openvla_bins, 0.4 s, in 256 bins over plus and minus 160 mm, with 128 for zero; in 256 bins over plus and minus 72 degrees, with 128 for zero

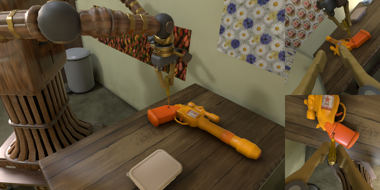R 90 -42 731, 14 82 56, -77 44 -46, 12. L 101 -190 854, 29 71 -63, -89 44 8, 28. Camera 521, -1 -83 -55

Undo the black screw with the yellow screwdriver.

128 128 128 128 128 128 0 128 128 128 128 128 128 71
